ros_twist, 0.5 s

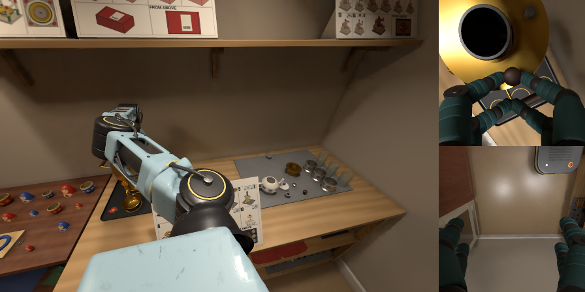R 329 -478 1267, 0 0 -100, 0 100 0, 112, tips 19 -66 131, 19 66 131, -19 66 131, -19 -66 131. L -211 749 1058, -14 8 -99, 51 86 0, 14, tips 19 16 130, 19 -15 130, -19 -5 127, -19 5 127. Base. Head 78 36. Camera 67 86 1517, 17 79 -59, 98 -21 0

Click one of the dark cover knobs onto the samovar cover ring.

right_twist: {linear: {x: 0.000, y: 0.001, z: 0.001}, angular: {x: 0.00, y: 0.00, z: 0.00}}
right_gripper: {position: 0.112}
right_thumb: {thumb_x: 0.000, thumb_y: 0.000, thumb_z: 0.000}
right_index: {index_x: 0.000, index_y: 0.000, index_z: 0.000}
right_middle: {middle_x: 0.000, middle_y: 0.000, middle_z: 0.000}
right_ring: {ring_x: 0.000, ring_y: 0.000, ring_z: 0.000}
left_twist: {linear: {x: 0.001, y: 0.002, z: 0.005}, angular: {x: 0.00, y: 0.00, z: 0.00}}
left_gripper: {position: 0.000}
left_thumb: {thumb_x: 0.000, thumb_y: 0.028, thumb_z: 0.018}
left_index: {index_x: 0.000, index_y: -0.036, index_z: 0.034}
left_middle: {middle_x: 0.000, middle_y: -0.038, middle_z: 0.030}
left_ring: {ring_x: 0.000, ring_y: 0.037, ring_z: 0.030}
cmd_vel: {linear: {x: 0.000, y: 0.000}, angular: {z: 0.000}}
head: {pan: 0.00, tilt: 0.00}
